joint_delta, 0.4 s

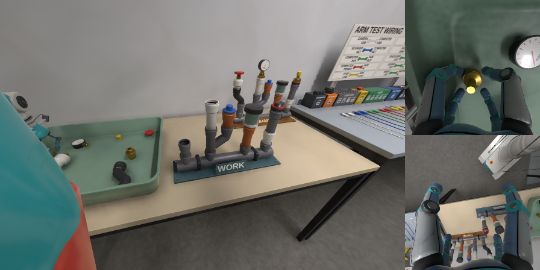R joints 107 40 -79 79 -69 95 152, 487 -99 461, 0 0 -100, 0 100 0, 126, tips 0 -73 123, 72 0 123, 0 72 123, -72 0 123. L joints -19 54 42 37 52 -68 118, 17 834 30, 0 11 -99, 99 17 2, 49, tips 0 31 123, 31 0 123, 0 -31 123, -31 0 123. Torso joints 522. Base. Head 43 33. Camera 141 61 396, 61 57 -55, 68 -73 0

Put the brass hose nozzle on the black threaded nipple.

R500500500499500500500500t500500500i500500500m500500500r500500500 L513501496476497514489501t500500499i500500500m500500500r500500500 B500500500
